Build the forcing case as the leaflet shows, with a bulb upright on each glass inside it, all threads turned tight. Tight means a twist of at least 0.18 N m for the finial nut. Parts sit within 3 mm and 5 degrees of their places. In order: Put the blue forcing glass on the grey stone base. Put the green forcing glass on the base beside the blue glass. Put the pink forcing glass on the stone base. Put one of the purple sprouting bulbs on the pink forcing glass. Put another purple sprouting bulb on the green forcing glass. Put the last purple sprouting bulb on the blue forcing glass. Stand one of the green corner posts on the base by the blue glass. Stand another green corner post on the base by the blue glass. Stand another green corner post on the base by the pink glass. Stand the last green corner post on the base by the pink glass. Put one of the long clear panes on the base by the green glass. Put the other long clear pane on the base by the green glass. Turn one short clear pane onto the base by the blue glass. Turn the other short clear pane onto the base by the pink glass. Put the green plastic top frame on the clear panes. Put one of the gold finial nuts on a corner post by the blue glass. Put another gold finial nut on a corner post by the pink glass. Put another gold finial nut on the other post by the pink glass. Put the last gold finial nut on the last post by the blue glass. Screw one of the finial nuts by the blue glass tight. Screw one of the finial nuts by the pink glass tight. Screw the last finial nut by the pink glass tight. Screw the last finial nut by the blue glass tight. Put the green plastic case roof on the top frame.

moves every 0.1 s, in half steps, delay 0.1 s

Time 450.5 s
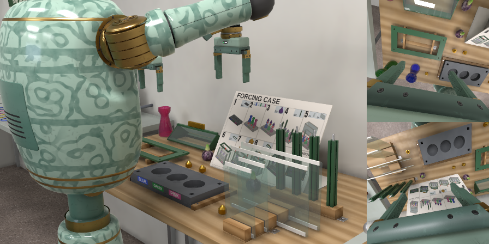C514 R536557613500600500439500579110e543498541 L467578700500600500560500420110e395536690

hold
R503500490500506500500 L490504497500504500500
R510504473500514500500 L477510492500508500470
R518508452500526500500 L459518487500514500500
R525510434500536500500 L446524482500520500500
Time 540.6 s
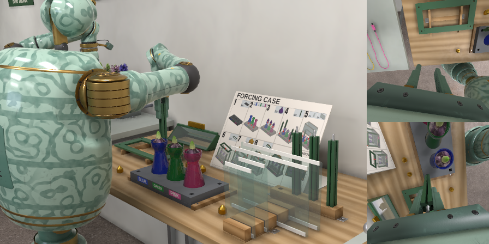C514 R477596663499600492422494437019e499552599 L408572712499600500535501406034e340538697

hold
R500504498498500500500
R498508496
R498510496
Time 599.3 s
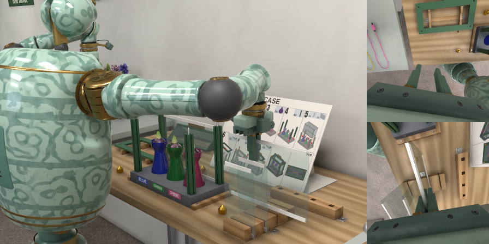C514 R544604559500600500578500563002e517547492 L408572712499600500535501406034e340538697

R496446504e502482502
R487420511e505474508
R477404518e503470514
R466404529e510464525
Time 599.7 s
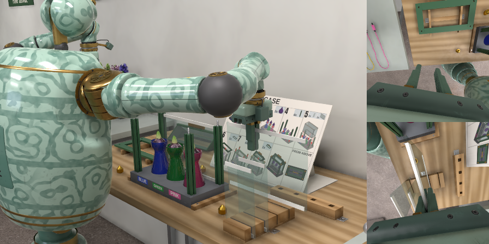C514 R543594560500600500578500563002e517544492 L408572712499600501535501406034e340538697

R457408538
R445412546
R438422551
R432432556
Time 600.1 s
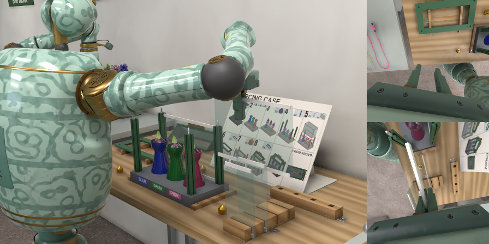C514 R534574568500600500578500563002e520536498 L408572712499600501535501406034e340538697

R430440560
R427446564
R423452564
R423454566
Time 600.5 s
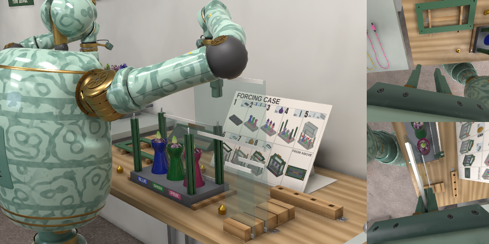C514 R519561580500600500578500563002e523527511 L408572712499600501535501406034e340538697

R423456566
R421456568
R419458569
R421460568
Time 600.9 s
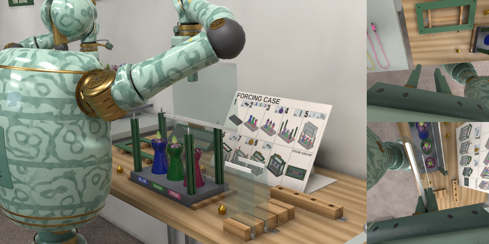C514 R503552594500600499578500563002e524518528 L408572712499600501535501406034e340538697

R421466566
R419472569
R417482571
R423504566
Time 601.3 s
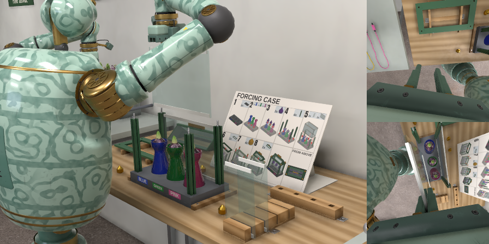C514 R486544608500600499578500563002e519511548 L408572712499600501535501406034e340538697

R434526555
R455546538
R476558522
R491552509
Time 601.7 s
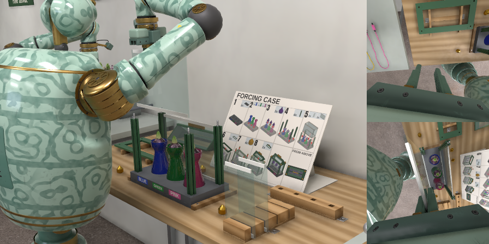C514 R472549620500600499578500563002e514512564 L408572712499600500535501406034e340538697

R496536502
R498516500
R500504498
hold
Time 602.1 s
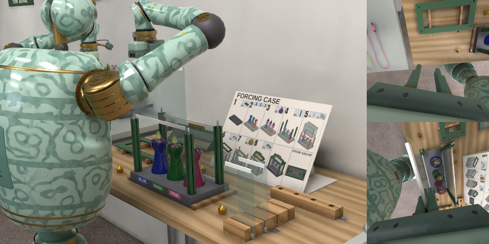C514 R471557622500600500578500563002e516517567 L408572712499600500535501406034e340538697

hold
hold
R500500500
R500504500
R500508500
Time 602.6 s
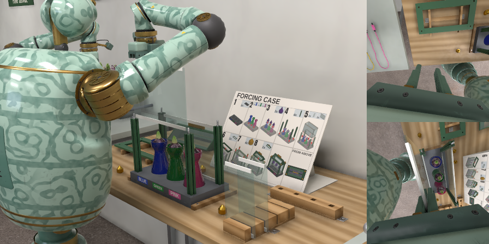C514 R471557622500600500578500563002e516517567 L408572712499600500535501406034e340538697

R500510500
R500510500
R500508498
R500504498
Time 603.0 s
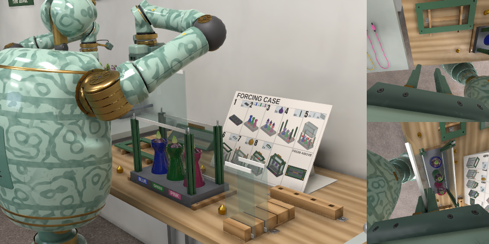C514 R471560622500600500578500563002e517518567 L408572712499600500535501406034e340538697

hold
hold
hold
R498522498
R498550498
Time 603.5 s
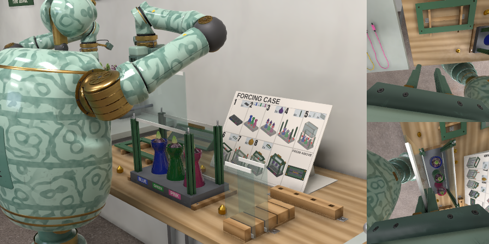C514 R471561622500600500578500563002e517519567 L408572712499600500535501406034e340538697

R500578500
R500592500
R500602498
R500604498
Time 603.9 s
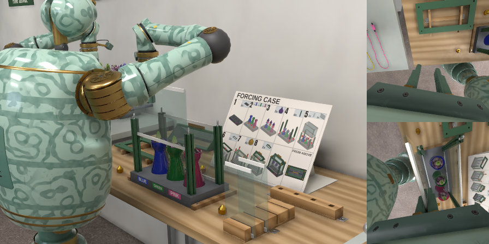C514 R471576622500600500578500563002e520528569 L408572712499600500535501406034e340538697

R500598498
R498590498
R498572498
R498548498
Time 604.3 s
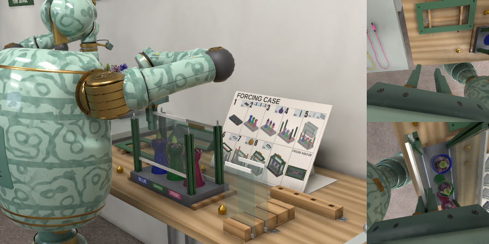C514 R471598622500600500578500563002e522541571 L408572712499600500535501406034e340538697

R500532498
R500520498
R500508500
hold
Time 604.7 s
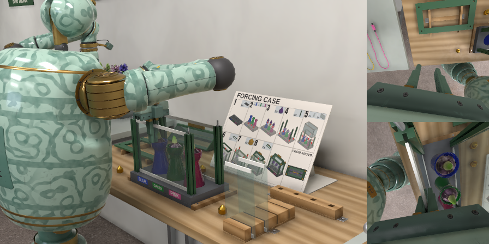C514 R471607622501600500578500563002e522546571 L408572712499600500535501406034e340538697

R500498498
hold
R500500498500500500517
hold
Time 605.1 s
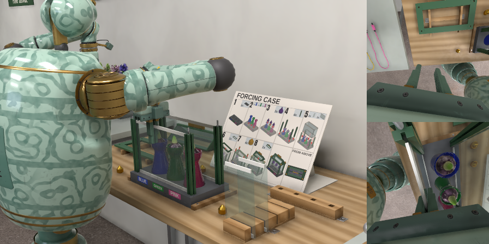C514 R471607622501600500578500563002e522546571 L408572712499600500535501406034e340538697

hold
hold
hold
hold
R500494500
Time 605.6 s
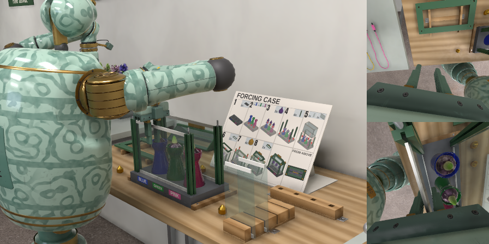C514 R472607622501600500578500563019e522546571 L408572712499600500535501406034e340538697

R500472500
R500446500
R500420500
R500402498
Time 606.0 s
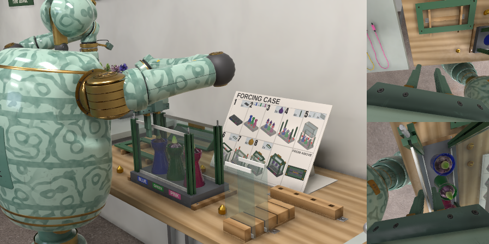C514 R472599622500600500578500563019e522543571 L408572712499600500535501406034e340538697

R498396498
R498402500
R500424500
R500448500
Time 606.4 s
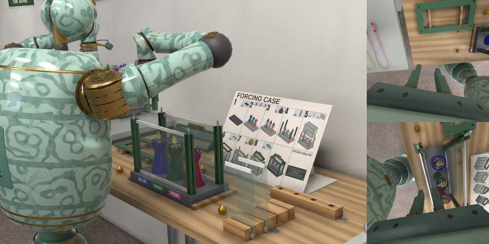C514 R471578622500600500578500563019e520529569 L408572712499600500535501406034e340538697

R500472500
hold
hold
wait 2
R500498498
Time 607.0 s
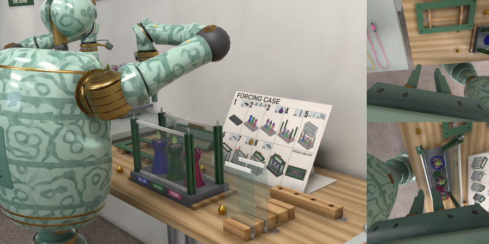C514 R471573622500600500578500563019e519525568 L408572712499600500535501406034e340538697

R498488498500500498500e494482498 L498486498e500494500
R498470498e487454491 L498468498e500482500
R498456498e483436485 L498454496e500470500
R498450496e485434483 L498452498e502462498
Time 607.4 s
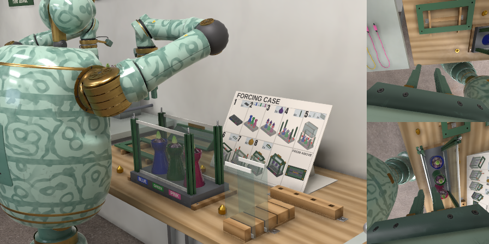C514 R471569622501600500578499563019e518521568 L408567712499600500535501406034e340536697

R500458498e485440487 L498458500e502462498
R502470502e489454491 L500470502e500470498
Re494474494
L502498500
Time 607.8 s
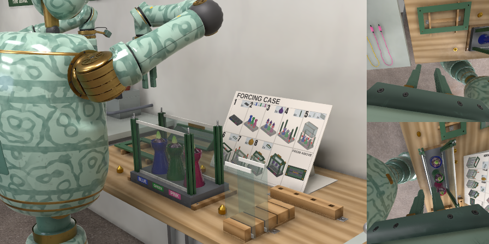C514 R471561622501600500578499563019e515508565 L408559712499600500535501406034e341528696

hold
hold
R500498498500500500500
B500500499
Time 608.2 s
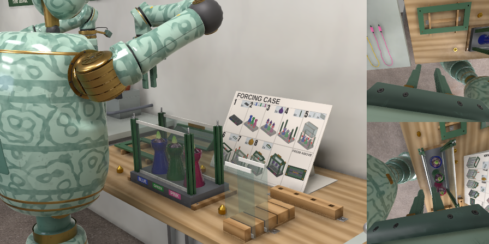C514 R471561622501600500578500563019e514507564 L408560712499600500535501406034e341528697

B496503491
B490509474
B484516456
B480520445
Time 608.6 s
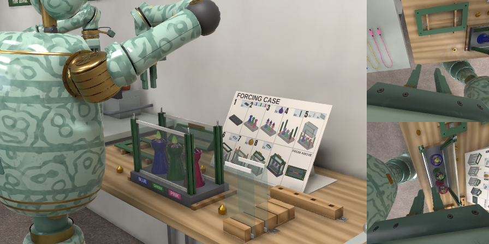C514 R471561618501600499581500559019e512507561 L413560711499600500530501405034e343528698

B479521445
B481519450
B486513464
B493506482
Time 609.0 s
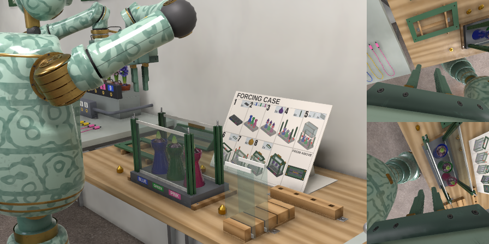C514 R465561608501600499589500546019e497507544 L422560709499600500515501401034e352528707

hold
hold
hold
hold
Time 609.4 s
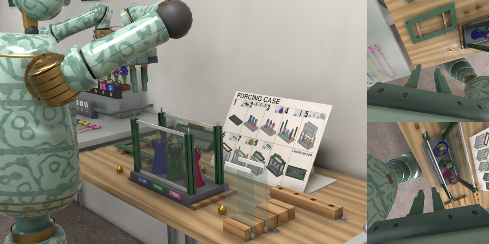C514 R465561607501600499590500544019e494507541 L423560708499600500513501401034e354528708

hold
R500498500
hold
hold
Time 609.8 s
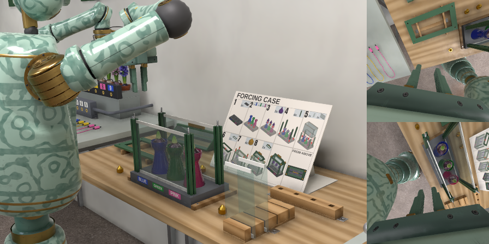C514 R465561607501600499590500544019e494507541 L423560708499600500513501401034e354528708

hold
R513502487500514500500
R528508476500532500506
R545512460500550500500
R558516449500564500500
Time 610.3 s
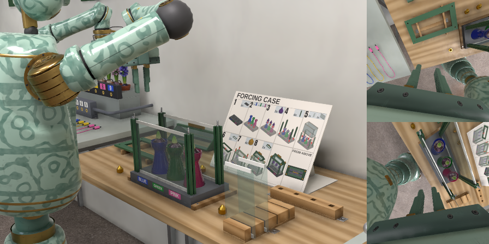C514 R468562604501600499594500534025e495508538 L423560708500600500513500401034e354528708

R570518440500578500500
R577520434500586500500
R581520429500590500500
R581520429500588498500
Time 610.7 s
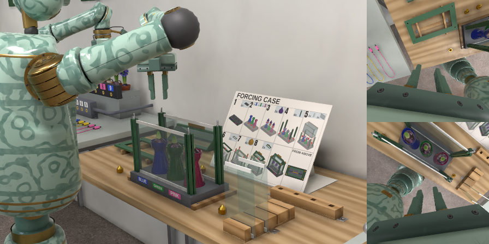C514 R482566592500600500598500479025e498513522 L423560708500600500513500401034e354528708

R581522431498588498500
R581522431498590498500
R581520433500590500500
R581520431500590500500
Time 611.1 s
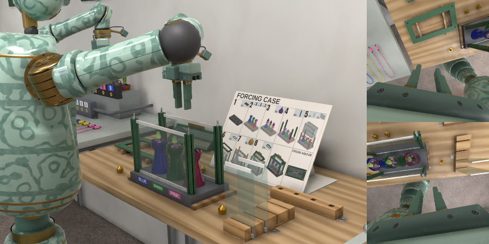C514 R499570578500600500564500423025e497519505 L423560708500600500513500401034e354528708

R581522431500588498500
R581524433498588498500
R581526433498590500500
R581530433500590500500
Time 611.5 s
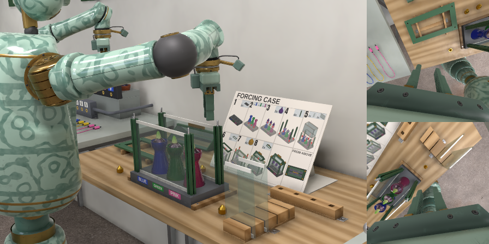C514 R517575563499600500503500400025e495525494 L423560708500600500513501401034e354528708

R579538434500586498500
R573544438498580498500
R560550449498566498500
R547554462500552498500
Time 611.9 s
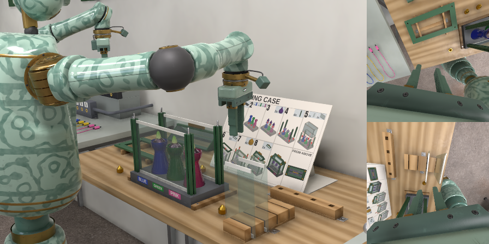C514 R533583549499600500443500418025e493530489 L423560708500600500513501401034e354528708

R530550478500532498500
R515540489500516498500
R504522498
hold
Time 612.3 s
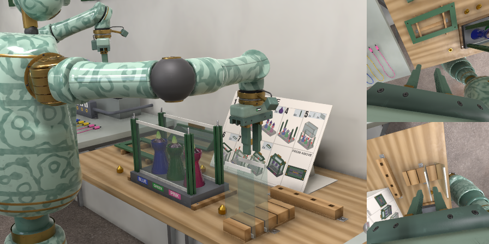C514 R541594543499600500422499437025e493536488 L423560708499600500513501401034e354528708

hold
hold
R500514502
R500530502
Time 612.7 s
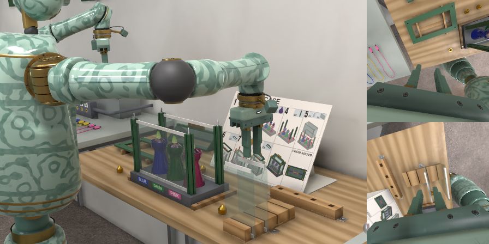C514 R541595543500600500422500437025e493536488 L423560708499600500513501401034e354528708

R500544502
R500552500
R500558500
R500556498
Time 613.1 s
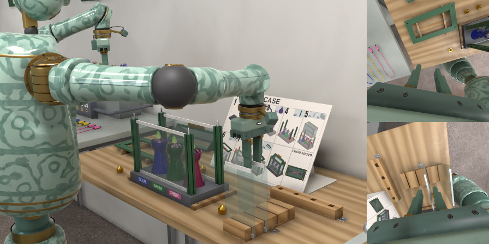C514 R541604543500600500422500437025e494540489 L423560708499600500513501401034e354528708

R500544498
R498530500e500506502
R498514500
hold
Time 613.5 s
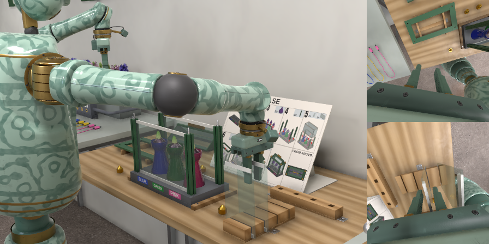C514 R541614543500600500422500437025e494543490 L423560708499600500513501401034e354528708

hold
R500500500500500500474
hold
hold
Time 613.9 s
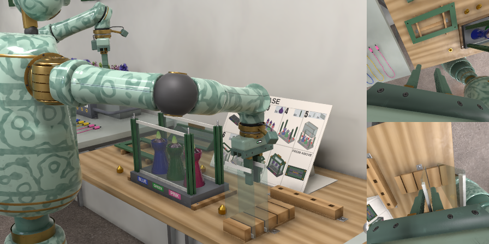C514 R541614543500600500422500437003e494543490 L423560708499600500513501401034e354528708

hold
R498486500
R500466500
R500452498
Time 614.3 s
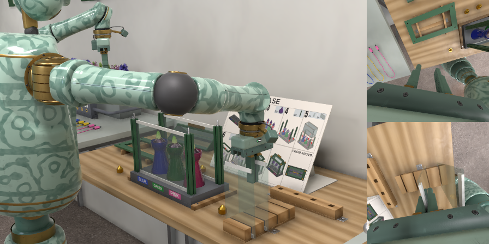C514 R541613543500600500422500437002e494543490 L423560708499600500513501401034e354528708

R498452498
R498466500
R500484500
hold
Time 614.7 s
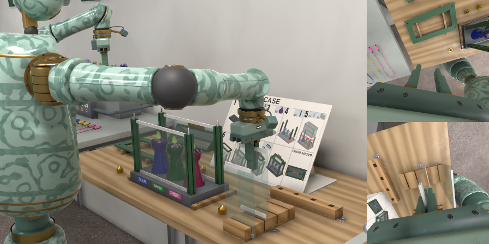C514 R541604543500600500422500437002e494539489 L423560708499600500513501401034e354528708

hold
hold
R500474500
R498446500
R496420504500498500500
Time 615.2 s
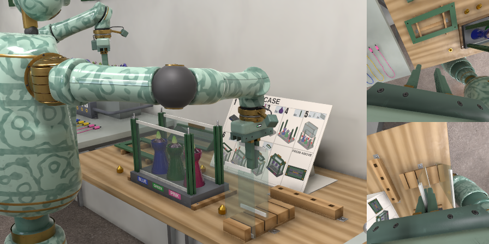C514 R541602543500600500422500437002e494538489 L423560708499600500513501401034e354528708

R493404509500496500500
R489396515500494500500
R485396519500492500500
R480398528500488502500
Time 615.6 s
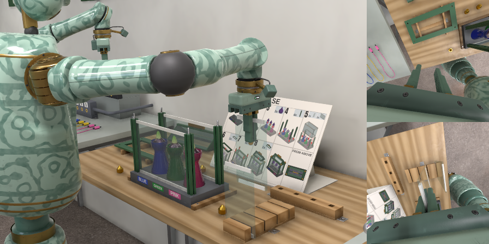C514 R540583545500600501424500435002e493531489 L423560708499600501513501401034e354528708

R473402536500484502500
R466410549500480500500
R460420557500476500500
R453432566500472500500
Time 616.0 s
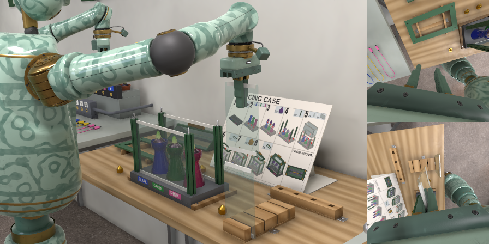C514 R534562553500600501432500427002e494521494 L423560708499600501513501401034e354528708

R446446574500468500500
R442462581500466500500
R440474585500464500500e507472558
R439484587500464502500e507478564
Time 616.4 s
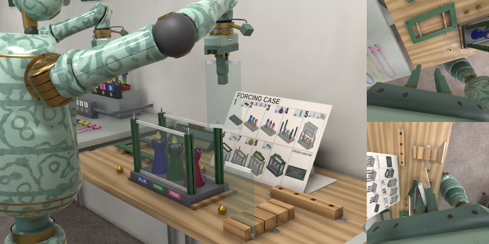C514 R523550568500600500451500413002e495513504 L423560708499600501513501401034e354528708

R439488587502464502500e505480566
R439490587502464500500e503486566
R438490585502464500500
R438490585502464500500
